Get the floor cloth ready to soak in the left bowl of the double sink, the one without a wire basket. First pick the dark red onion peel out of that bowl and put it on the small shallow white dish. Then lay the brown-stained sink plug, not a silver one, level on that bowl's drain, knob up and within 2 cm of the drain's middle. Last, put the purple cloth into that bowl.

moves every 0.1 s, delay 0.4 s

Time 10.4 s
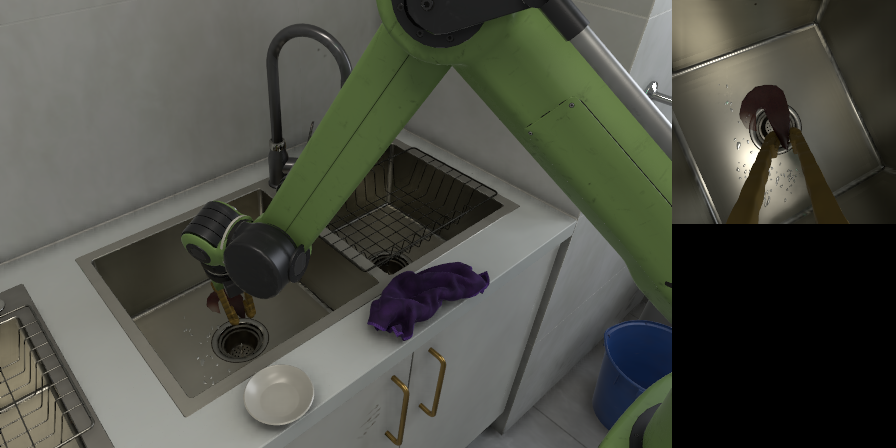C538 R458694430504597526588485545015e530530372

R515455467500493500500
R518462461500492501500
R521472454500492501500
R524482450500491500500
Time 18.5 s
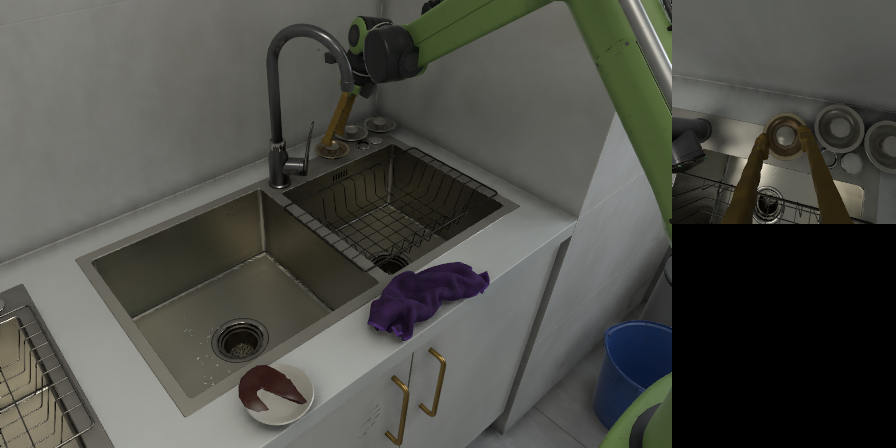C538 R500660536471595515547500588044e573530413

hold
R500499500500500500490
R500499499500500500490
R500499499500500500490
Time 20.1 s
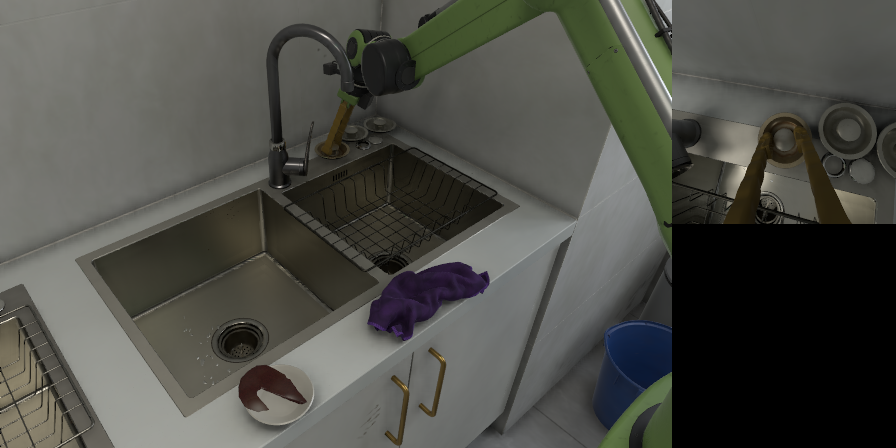C538 R500666536471595515547500588031e572533416

R519464478500502500500
R529474466500503500500
R535489458500504500500
R537499455500505500500
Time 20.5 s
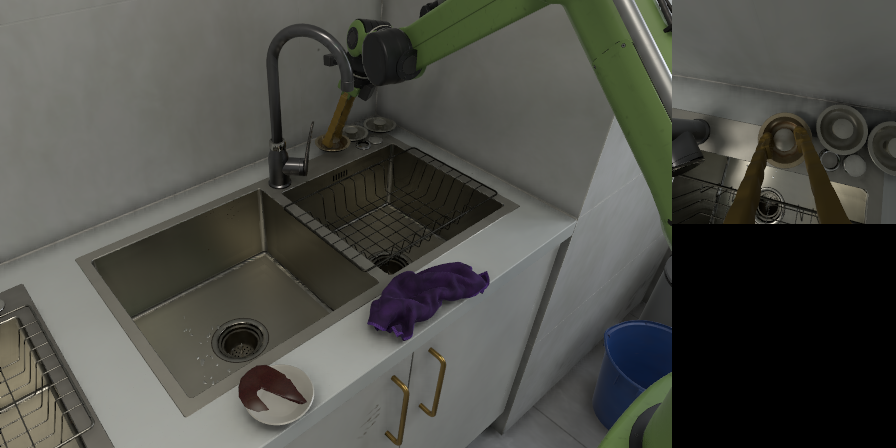C538 R500659535472595515547500588031e573531414

R538500453499505499500
R533500451499504499500
R525501449499503499500
R512500445
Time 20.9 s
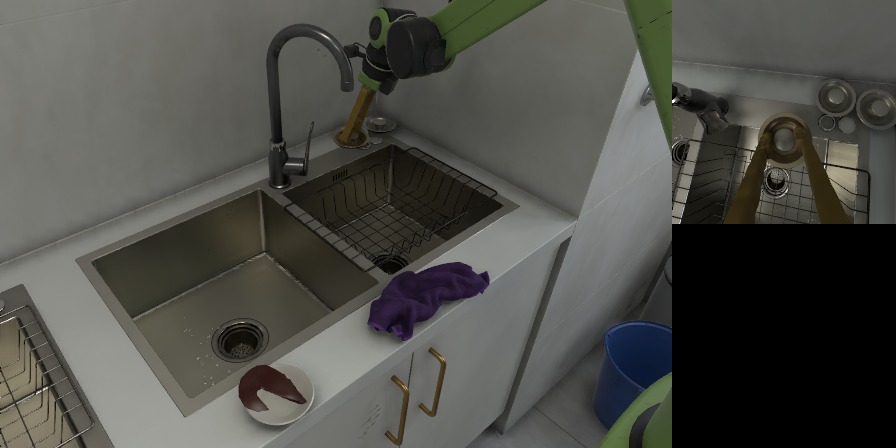C538 R512651521472594517551500586031e580516402

R498500443499499499500
R482500447499497500500
R470500451499496500500
R461499455499494500500
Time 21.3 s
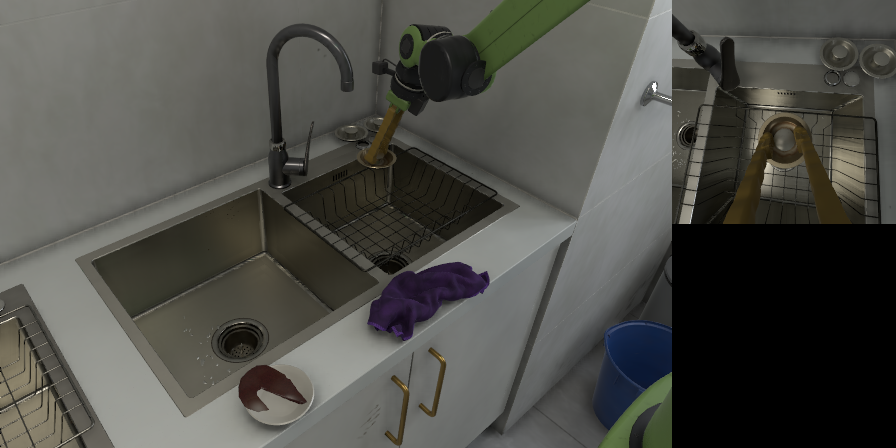C538 R524652500473594519556500583031e587505390

R457499458499493500500
R455499460499493501500
R455499461499494501500
R455498461499494501500
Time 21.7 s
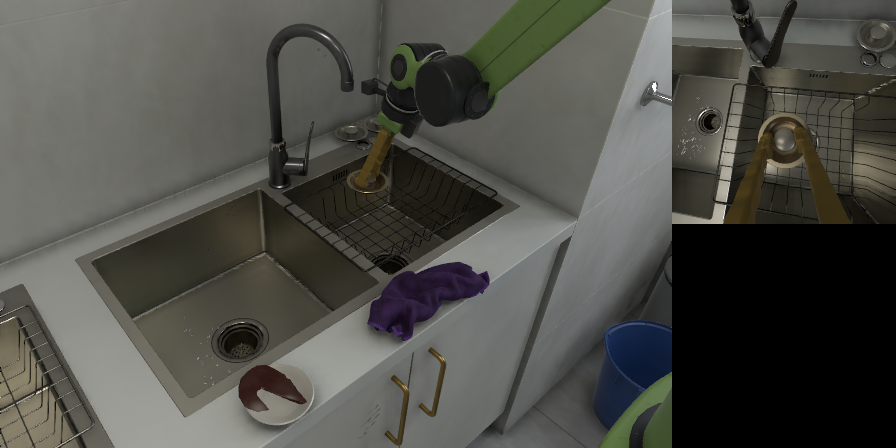C538 R515652479473595518553499585031e586500379

R455499461499493501500
R455501462500493501500
R455504462500494501500
R456512463499495501500
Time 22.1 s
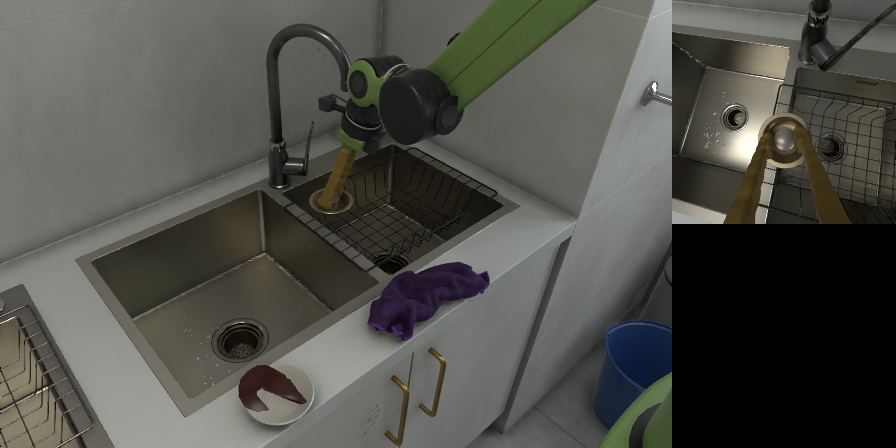C538 R497652463472595515545500589031e580499372

R459521466499495501500
R463533471
R468541477500498500500
R475549484
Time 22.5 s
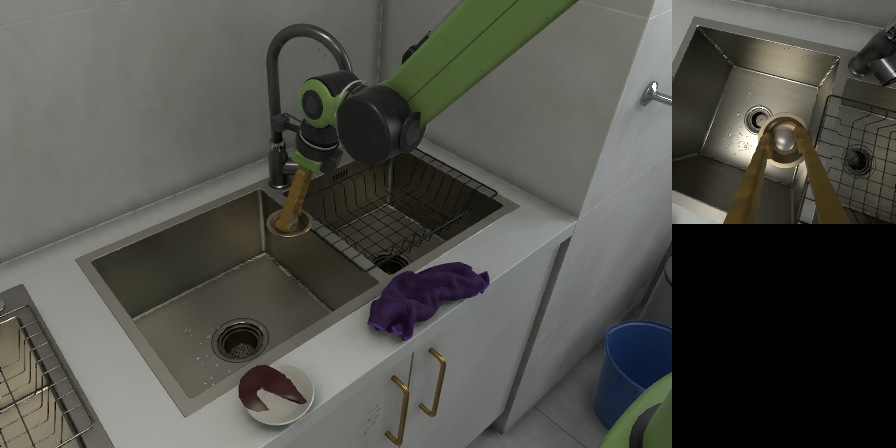C538 R478654447471595512537499593031e573500368

R481552489499500500500
R486555493499501500500
R488555495499501500500
R489554496500501500500
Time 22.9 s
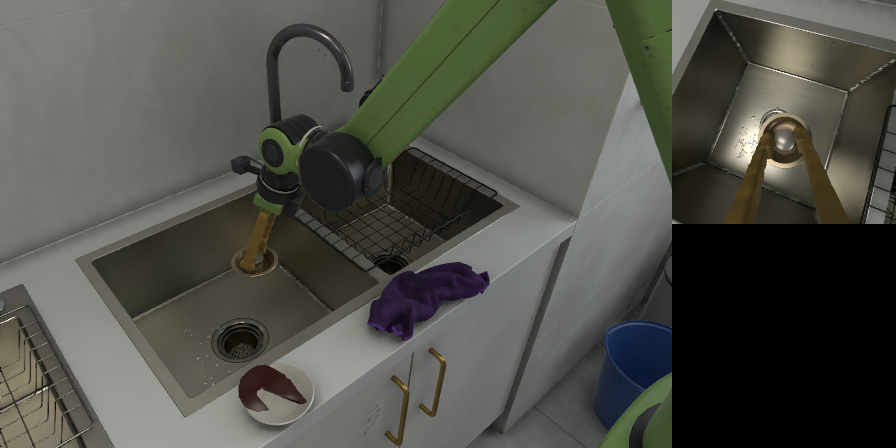C538 R463669437470595511533499594031e559507370

R490549497500502500500
R493538497
R495526498
R498512498
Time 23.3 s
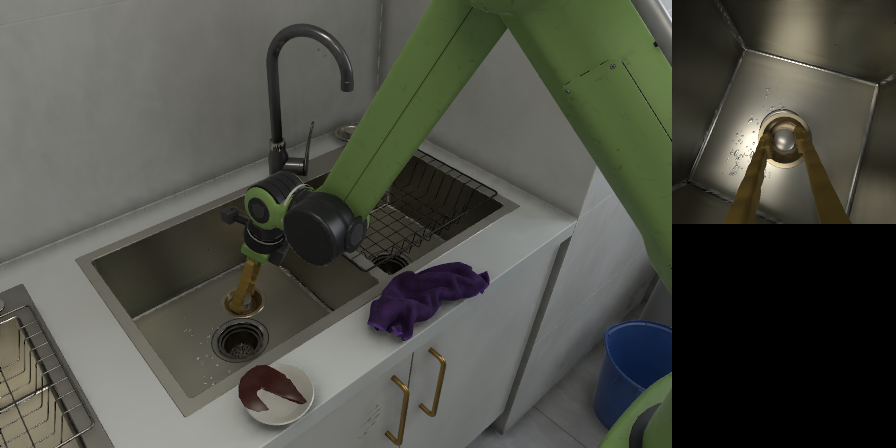C538 R457692434469595511534500594031e543521378

R500503499
hold
hold
hold
